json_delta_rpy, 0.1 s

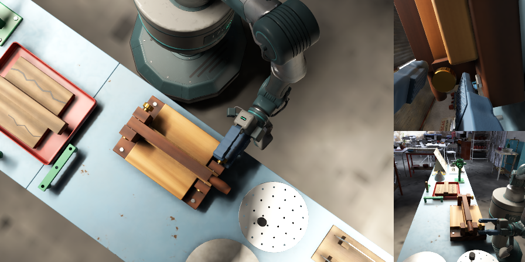R 481 -315 62, 17 -98 1, 50 8 -86, 44. Base. Camera 437 -390 1314, -6 6 -100, 71 71 0

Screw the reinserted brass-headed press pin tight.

{"arm": {"position": {"x": -3.9, "y": -1.1, "z": 0.1}, "rotation": {"roll": -2.3, "pitch": 12.6, "yaw": -0.4}}}
